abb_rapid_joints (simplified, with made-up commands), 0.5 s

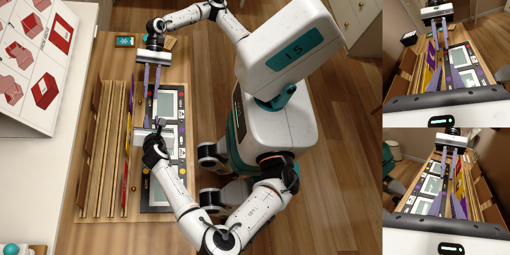R joints 82 68 -76 107 -45 60 -67, 446 -133 126, 6 85 -53, 99 1 14, 26. L joints 119 41 -120 113 -31 25 -61, 439 -29 124, 9 -82 -57, -99 -1 -15, 26. Torso joints 216. Base. Camera 400 493 1018, -10 -48 -87, -99 3 10
T_ROB_R: MoveAbsJ [81.7,67.7,-75.7,106.7,-44.9,59.7,-67.0], v10, fine, tool0;
T_ROB_R: g_MoveTo 25.7;
T_ROB_L: MoveAbsJ [119.4,41.1,-120.1,112.9,-31.5,25.3,-60.9], v10, fine, tool0;
T_ROB_L: g_MoveTo 25.7;
Set_torso [215.8];
Set_base [0.0,0.0,0.0];

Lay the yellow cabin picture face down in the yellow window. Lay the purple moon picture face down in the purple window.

T_ROB_R: MoveAbsJ [84.4,53.9,-75.3,83.7,-43.4,71.6,-66.1], v200, fine, tool0;
T_ROB_L: MoveAbsJ [107.9,35.1,-109.8,88.1,-23.5,43.6,-66.6], v200, fine, tool0;
